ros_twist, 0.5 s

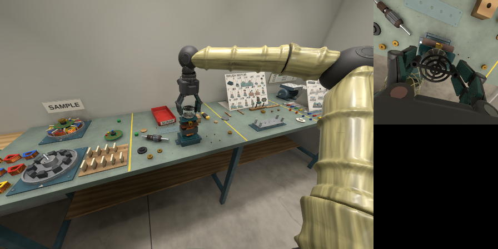R 679 -185 198, 0 0 -100, 6 -100 0, 84. Base. Head -15 33. Camera 136 -25 477, 81 -22 -54, -27 -96 0

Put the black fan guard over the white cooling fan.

twist: {linear: {x: 0.001, y: -0.001, z: -0.025}, angular: {x: 0.00, y: 0.00, z: 0.00}}
gripper: {position: 0.079}
cmd_vel: {linear: {x: 0.000, y: 0.000}, angular: {z: 0.000}}
head: {pan: 0.00, tilt: 0.00}
